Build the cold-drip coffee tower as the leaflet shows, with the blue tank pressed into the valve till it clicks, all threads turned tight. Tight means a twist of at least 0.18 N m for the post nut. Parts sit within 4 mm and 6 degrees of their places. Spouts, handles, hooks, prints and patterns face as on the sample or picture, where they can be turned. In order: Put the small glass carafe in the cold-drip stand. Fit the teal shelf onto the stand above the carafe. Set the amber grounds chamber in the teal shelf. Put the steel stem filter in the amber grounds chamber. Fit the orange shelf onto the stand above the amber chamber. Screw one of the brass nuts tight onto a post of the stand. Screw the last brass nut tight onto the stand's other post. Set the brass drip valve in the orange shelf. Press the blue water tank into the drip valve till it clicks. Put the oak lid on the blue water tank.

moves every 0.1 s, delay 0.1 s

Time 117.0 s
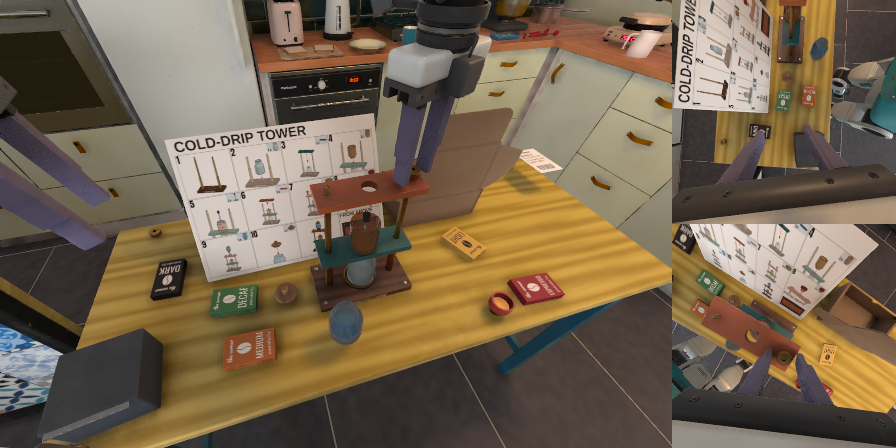C546 R530561332500600501571499571043e582500277 L427557304519598509546500411071e367526251 E508546

R500500500500448500500
R500500500500448500500
R500500500500448500500
R500500500500448499500
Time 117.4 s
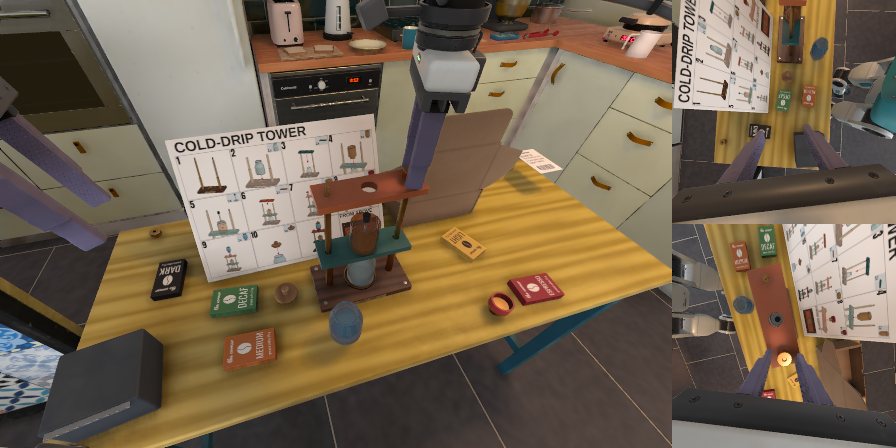C546 R530561332500600501499499600043e583503278 L427557304519598509546500411071e366526251 E508546

R499500500500448499500
R499500500499448500500e498504502
R500500500499448500500
R501500500500448500500
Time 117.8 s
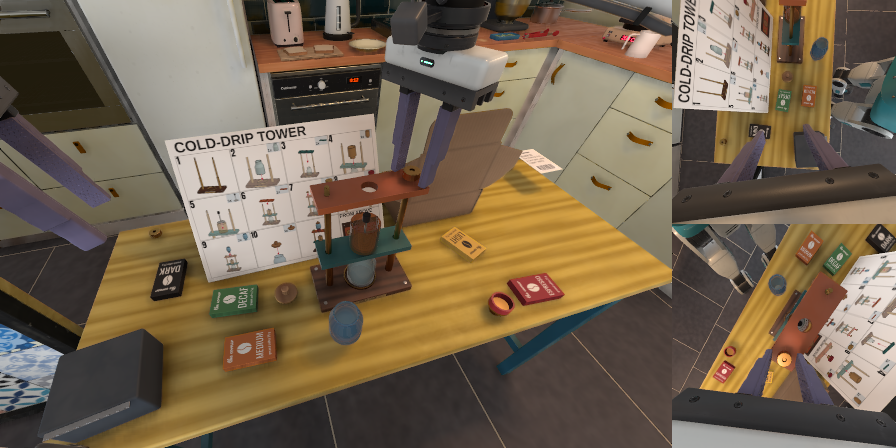C546 R530561332500600500429500570043e583506280 L427557304519598509546500411071e367526251 E508546

R500500500500448500500
R500500500500448500500
R500500500500451500500
R500500500500469499500
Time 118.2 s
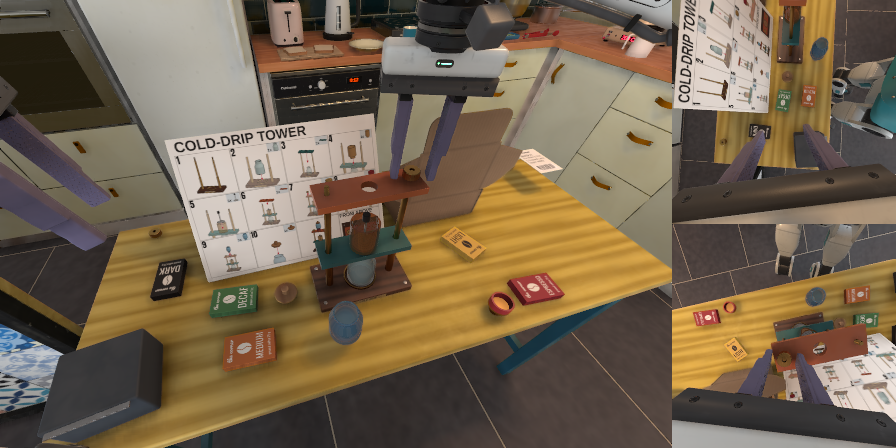C546 R530561332499600500400499498043e583509281 L427557304519598509546500411071e367526251 E508546

R500500500
R500500500500499500500
hold
R500500500500500500478
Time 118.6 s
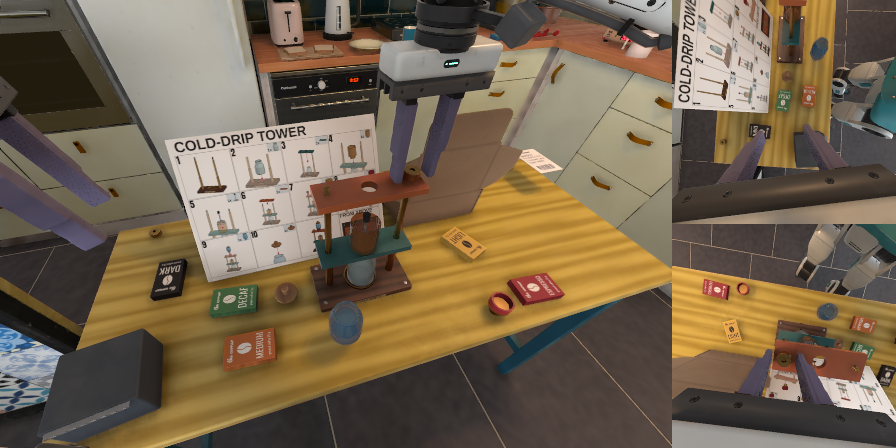C546 R530561332500600500404500471043e583510281 L427557304519598509546500411071e367526251 E508546

R500500500500501500500
hold
R500500500500501500500
R500500500500505500500
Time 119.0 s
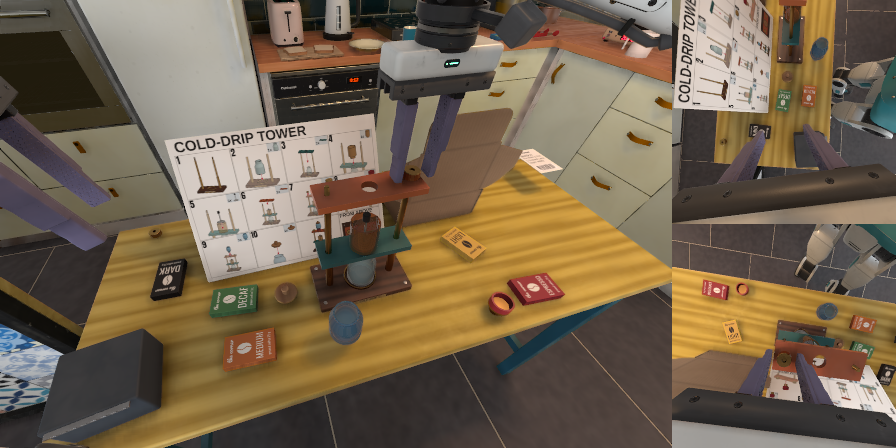C546 R530561332500600500404500472037e583510281 L427557304519598509546500411071e367526251 E508546

R500500500500524500500
R500500500500543500500e501493497
R500501500500552500495
R501501500500554499500
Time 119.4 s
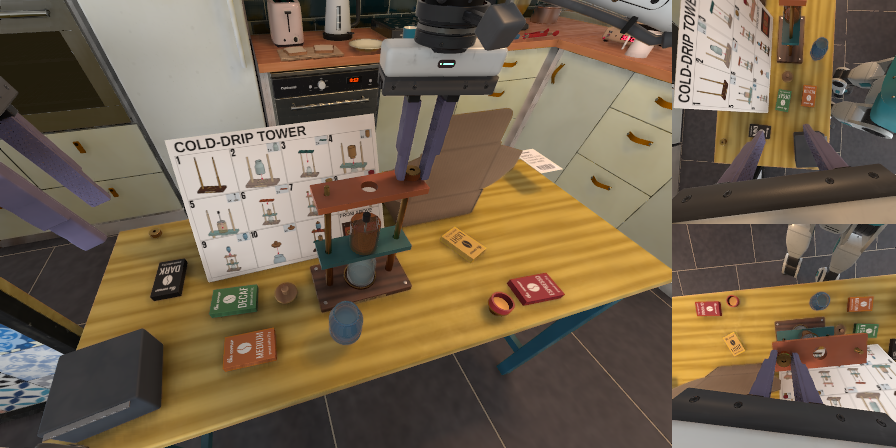C546 R530561332500600500400500506025e583508280 L427557304519598509546500411071e367526251 E508546

R501501500500554499500
R501501500500554499500
R501501500500554500500
R501501500500554500500e499491496
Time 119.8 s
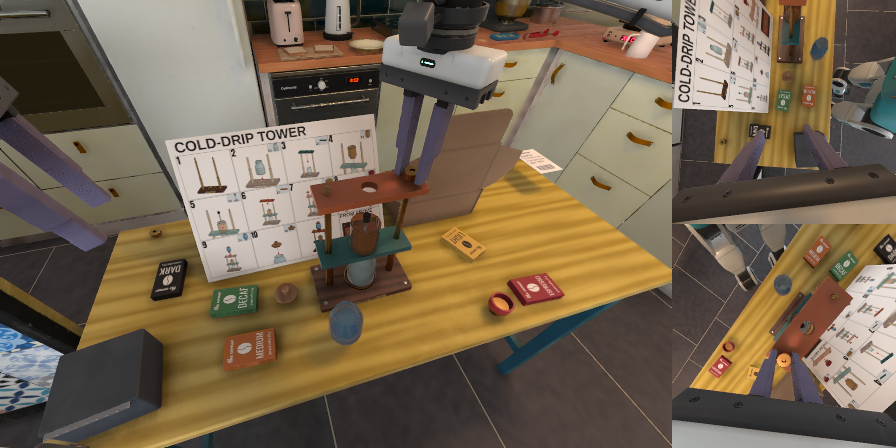C546 R530561332500600500436500577025e582506280 L427558304519598509546500411071e367526251 E508546

R502501500500554499500
R502501499500554499500
R502501499500554499500
R501501499500554499500
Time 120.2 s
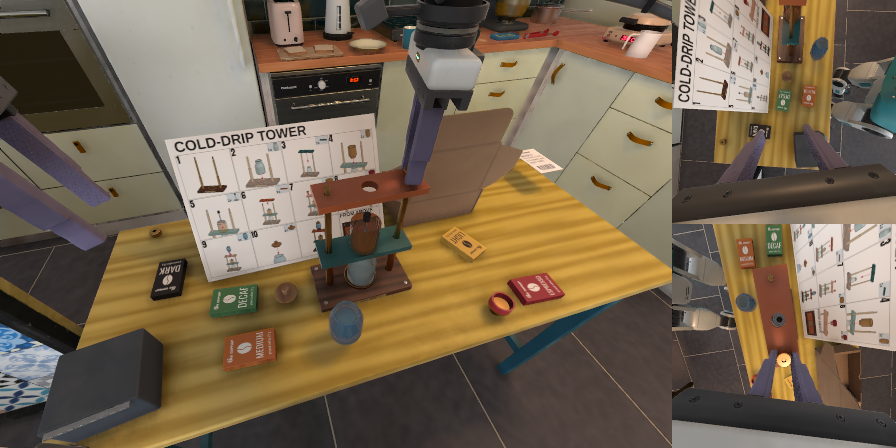C546 R530561332500600500513500599025e582502278 L427557303519598509546500411071e367526251 E508546

R501501499500554499500
R501501499500553500500e497490496
R501501498499553499500
R501501498499554499500
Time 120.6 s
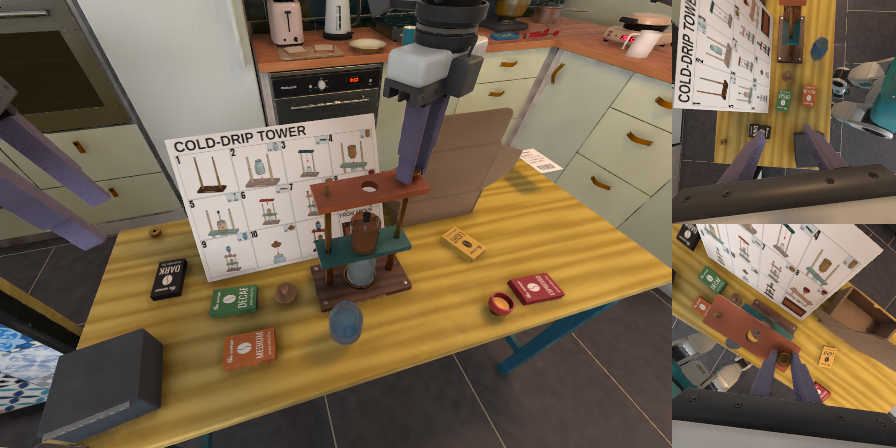C546 R530561332500600500581500559025e581499277 L427557304519598509546500411071e367526251 E508546

R501501498500554500500
R501501498500554499500
R501501498499554499500
R500501498499553500500
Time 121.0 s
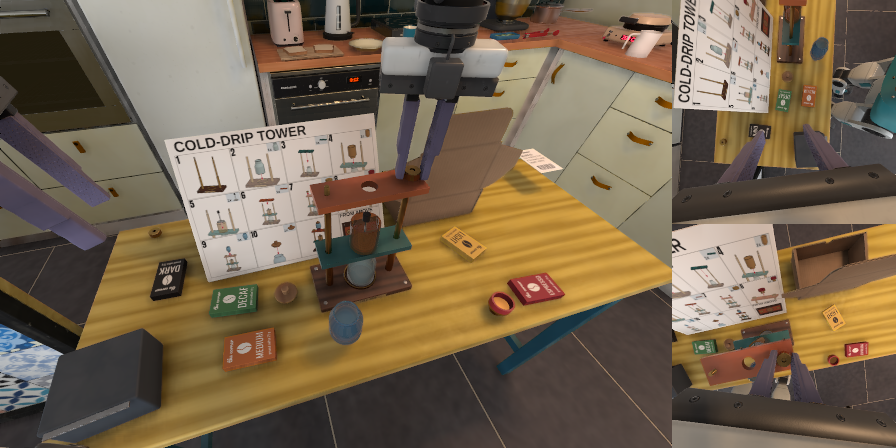C546 R530561332500600500598500481025e579496275 L427557304519598509546500411071e367526251 E508546

R500501498499553500500e493489496
R500501498499554500500
R500501498499554499500
R500501498499553499500
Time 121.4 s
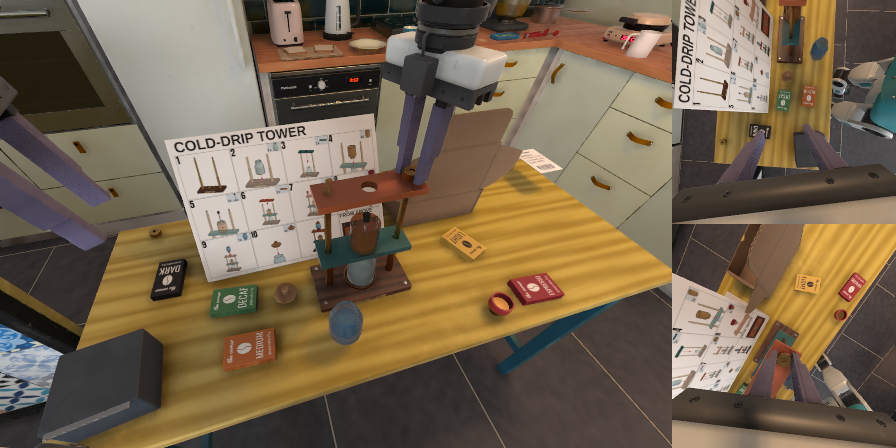C546 R530561332500600500554500416025e577492274 L427557304519598509546500411071e367526251 E508546

R500501499499553500500
R500501499499550500500
R500501499500532499500
hold
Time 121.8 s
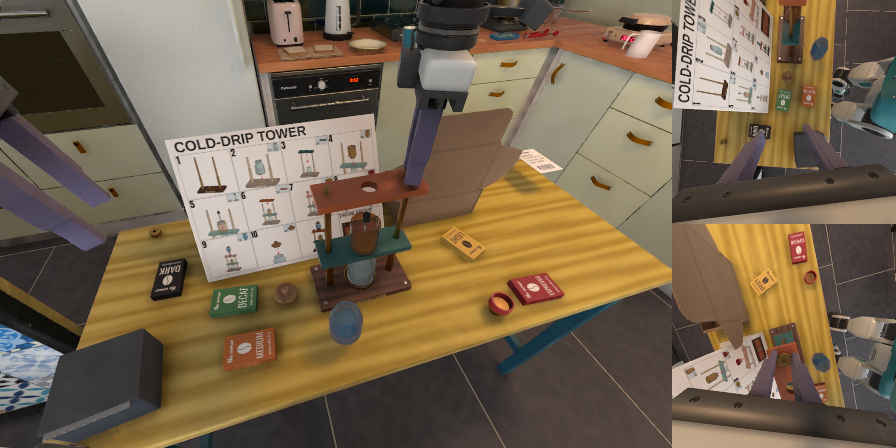C546 R530561332500600500478500402025e575488272 L427557304519598509546500411071e367526251 E508546

R500501499499501500500
hold
hold
R500501499500499500517
hold
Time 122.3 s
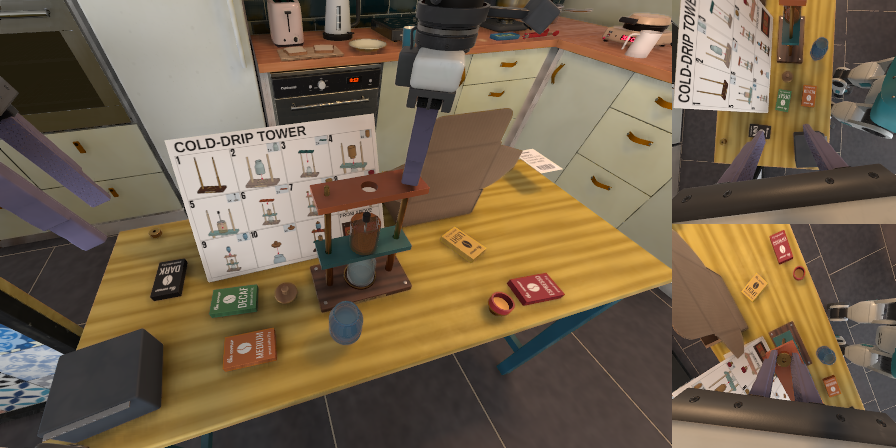C546 R530561332500600500468500405025e574487271 L427557304519598509546500411071e367526251 E508546

R500501499499498500500
R500501499499494500500
R500499500500477500500
R500499501500458500500
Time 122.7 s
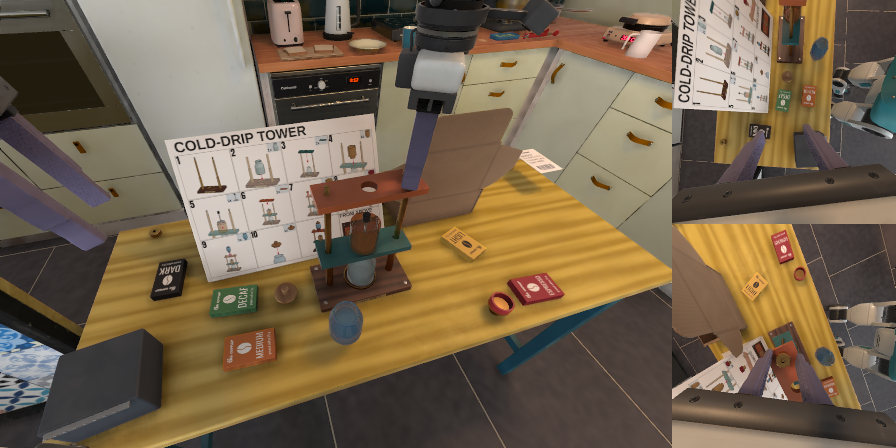C546 R530562332500600499472499404042e574488272 L427557304519598509546500411071e367526251 E508546

R500500501500448500500e505507504
R500500500500447500500
R499500500500447500500
R500500500500447500500
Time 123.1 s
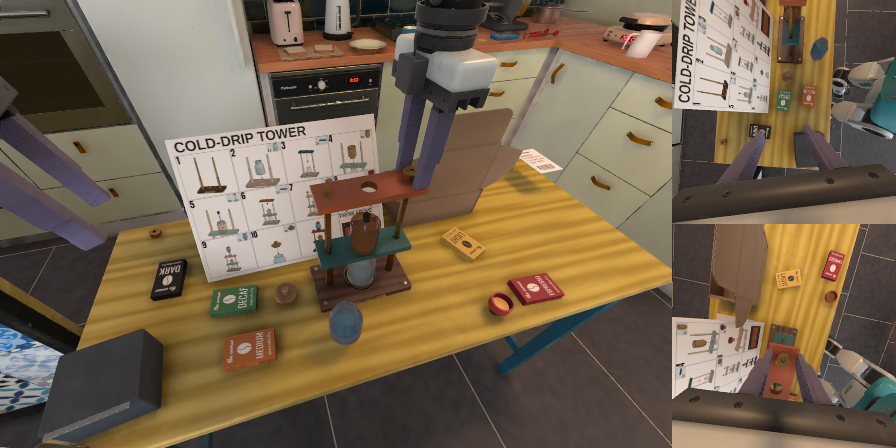C546 R530561332500600499542499409042e577491273 L427557304519598509546500411071e367526251 E508546

R501500500500447501500
R500500500500447501500
R500500500500447500500
R500500501500447500500
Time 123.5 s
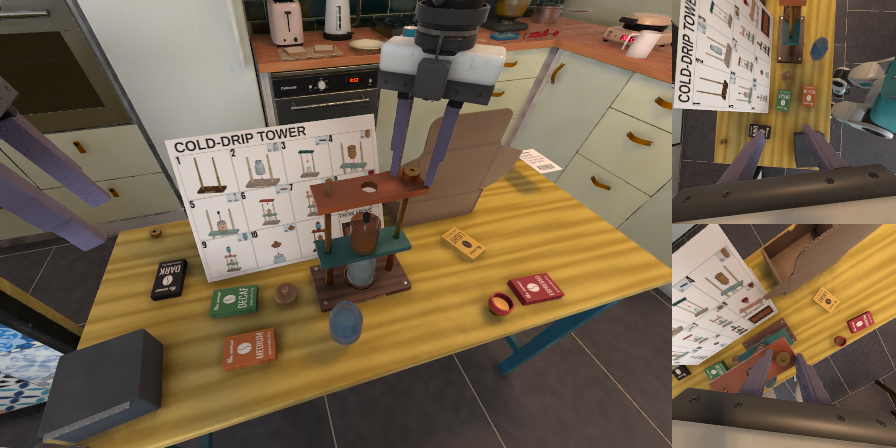C546 R530561332500600500595500467042e579496275 L427557304519598509546500411071e366526251 E508546

R500500500500447500500e503506502
R500500500500447500500
R500500500500447500500
R499501500500447501500
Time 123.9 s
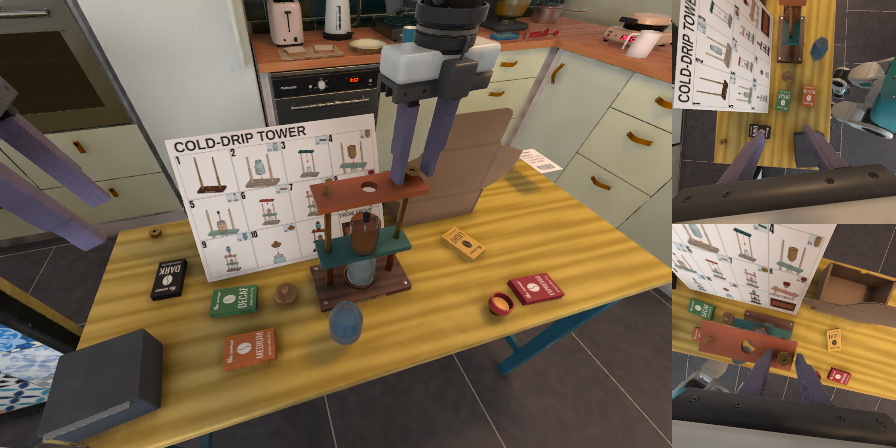C546 R530561332501600500589499546042e581499277 L427557304519598509546500411071e366526251 E508546

R500500500500447501500
R500500500500447500500
R500500500500447500500e501504502
R500500500500447500500
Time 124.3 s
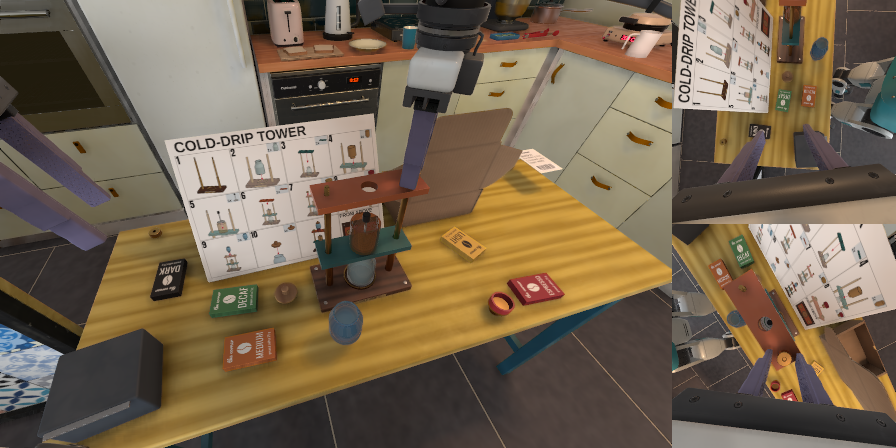C546 R530561332500600500529500596042e582503278 L427557304519598509546500411071e366526251 E508546

R500500500500447500500
R500501500500447500500
R500500500500447500500
R500500500500447500500
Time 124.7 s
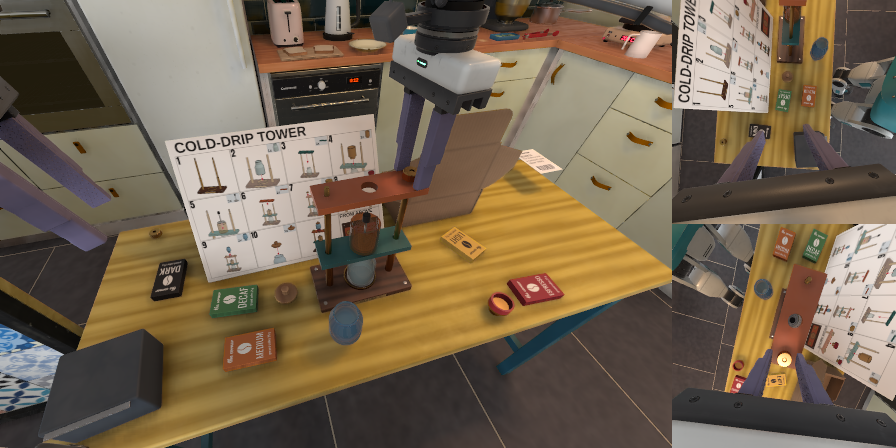C546 R530562332500600500451500587042e583506279 L427558304519598509546500411071e366526251 E508546

R500500500500447500500
R500500500500447500500
R500500500500447500500e499503501
R500500500500451500500
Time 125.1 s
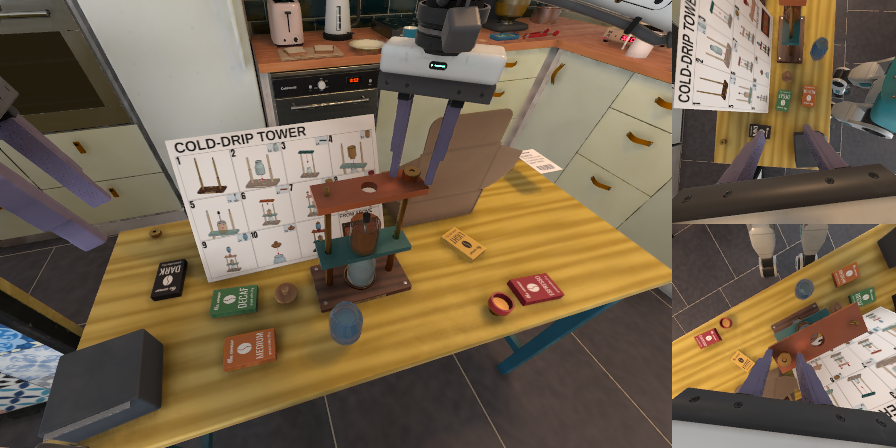C546 R530561332499600500403499525042e583509281 L427558304519598509546500411071e366526251 E508546

R500500500500469500500
hold
hold
hold
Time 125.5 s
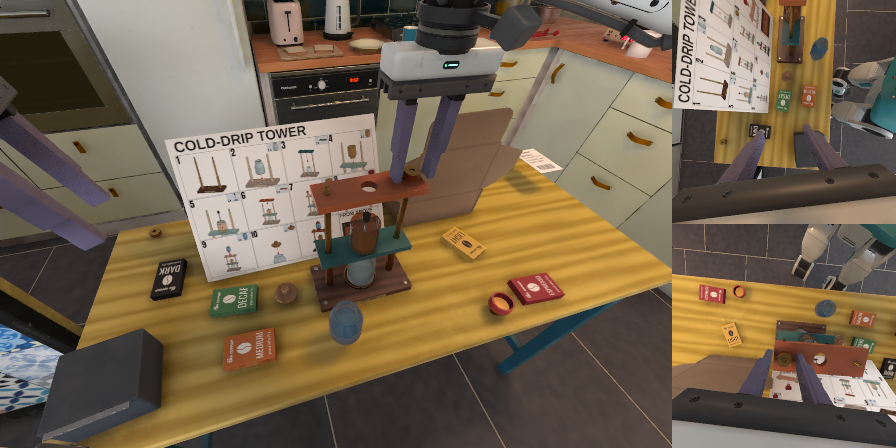C546 R530561332499600499402499478042e583509281 L427557304519598509546500411071e367526251 E508546

R500500500500501500478
hold
R500500500500501500500
R500500500500505500500
R500500500500524500500
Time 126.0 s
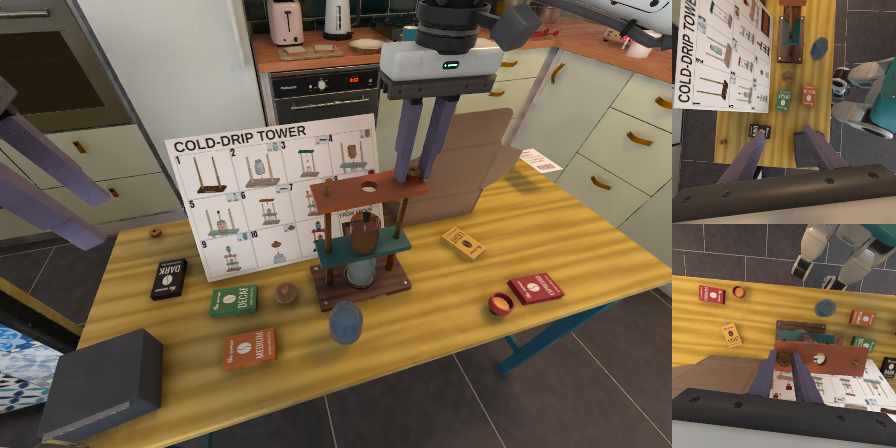C546 R530561332499600499402499479025e583509281 L427557304519598509546500411071e367526251 E508546

R500500500500543500500
R500500500500551499500
R501500500499553499500
R501500500499553500500e499491497
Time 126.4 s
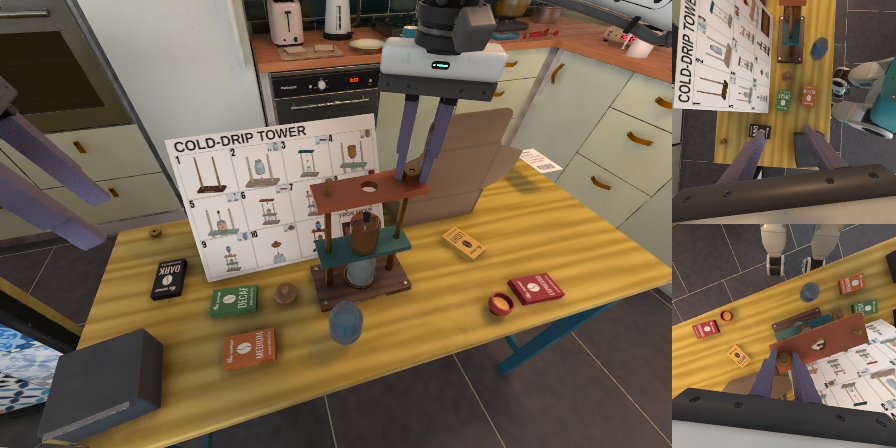C546 R530561332500600500405500532025e583508280 L427557304519598509546500411071e367526251 E508546

R501500500499553499500
R501500499499553499500
R501500499499553499500
R501500499499554499500
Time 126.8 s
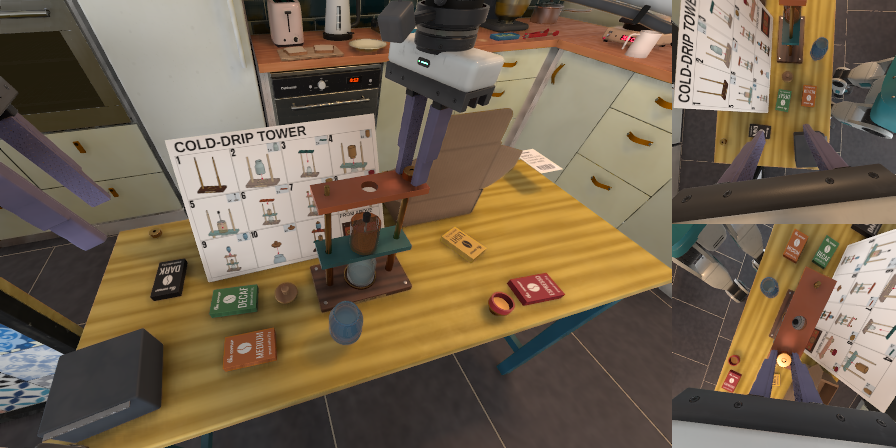C546 R530561332499600500458500591025e583505279 L427557304519598509546500411071e367526251 E508546

R501500499499554499500
R501500499499553500500
R501500499499553500500e498490496
R501500499499553499500
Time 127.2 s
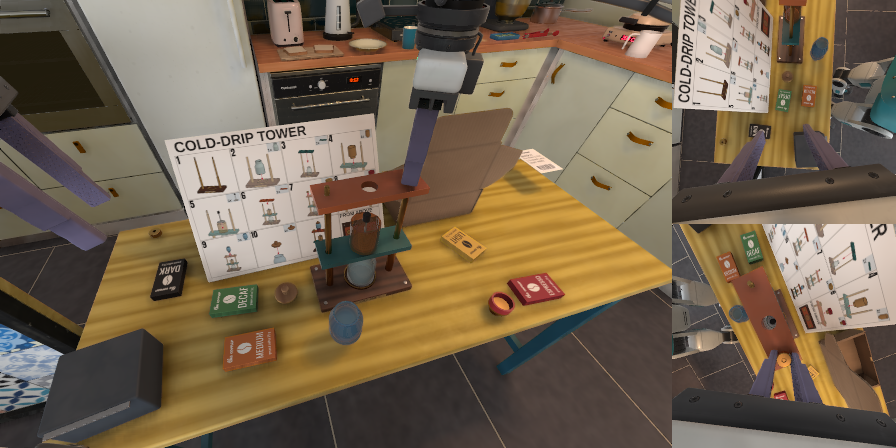C546 R530561332499600500536500593025e582503278 L427557303519598509546500411071e367526251 E508546

R501500498499553499500
R501500498499553500500
R501500498499553500500
R500500498498553500500
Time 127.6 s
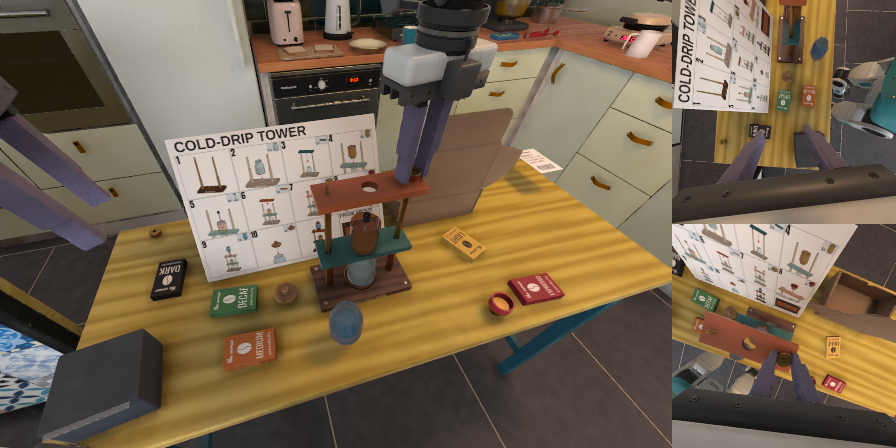C546 R530561332499600500592501538025e581499276 L427557303519598509546500411071e367526251 E508546

R500500498498553500500
R500500498499553500500e495489495
R500500498499553500500
R500500498499553500500
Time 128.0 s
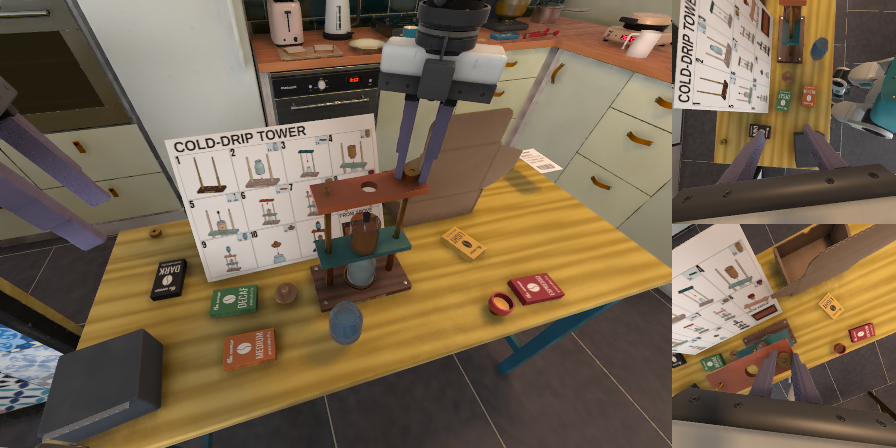C546 R530561332499600500592501460025e580495275 L427557303519598509546500411071e367526251 E508546

R500500498499553500500
R500500498499553500500
R500500499499553499500
R500500499499553499500e489489495
